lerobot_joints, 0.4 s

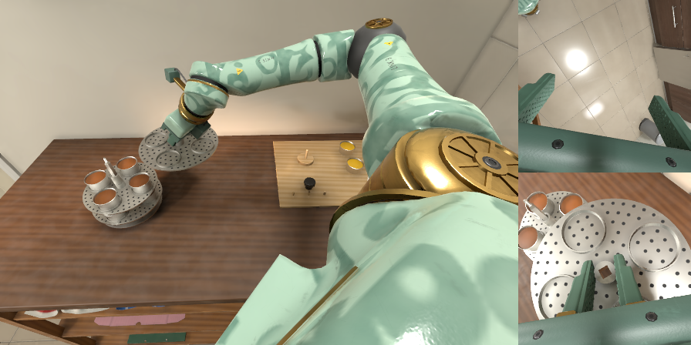R joints 102 68 -108 112 -135 58 33, 541 -330 239, 61 8 -79, 13 -99 0, 23. L joints 135 24 -127 114 159 -113 108, 351 209 327, -19 48 -86, 4 88 48, 110. Torso joints 420. Base. Head -53 46. Camera 90 -64 608, 41 -56 -72, -80 -60 0
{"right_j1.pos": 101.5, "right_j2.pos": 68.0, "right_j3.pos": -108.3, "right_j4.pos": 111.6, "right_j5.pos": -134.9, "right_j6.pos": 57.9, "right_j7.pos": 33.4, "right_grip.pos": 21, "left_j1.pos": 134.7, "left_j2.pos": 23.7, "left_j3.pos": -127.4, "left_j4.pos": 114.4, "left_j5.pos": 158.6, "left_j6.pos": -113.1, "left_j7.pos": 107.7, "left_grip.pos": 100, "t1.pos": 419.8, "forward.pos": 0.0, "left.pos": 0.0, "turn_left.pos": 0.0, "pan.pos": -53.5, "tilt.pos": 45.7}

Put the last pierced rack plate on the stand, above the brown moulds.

{"right_j1.pos": 101.5, "right_j2.pos": 67.6, "right_j3.pos": -108.2, "right_j4.pos": 111.3, "right_j5.pos": -134.9, "right_j6.pos": 57.9, "right_j7.pos": 33.4, "right_grip.pos": 0, "left_j1.pos": 134.5, "left_j2.pos": 23.8, "left_j3.pos": -127.5, "left_j4.pos": 114.1, "left_j5.pos": 158.3, "left_j6.pos": -113.3, "left_j7.pos": 107.4, "left_grip.pos": 100, "t1.pos": 419.8, "forward.pos": 12.5, "left.pos": 8.7, "turn_left.pos": 0.6, "pan.pos": -53.5, "tilt.pos": 45.7}
